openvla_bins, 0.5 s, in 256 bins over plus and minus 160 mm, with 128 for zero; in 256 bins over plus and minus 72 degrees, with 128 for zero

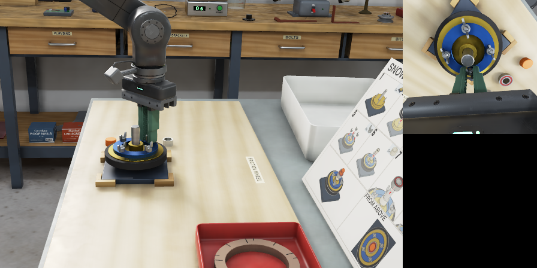R -110 3 1118, -4 93 37, -77 -27 58, 11. Base. Camera 500, 4 -93 -37

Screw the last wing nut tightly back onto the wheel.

128 128 128 128 136 131 61 128 128 128
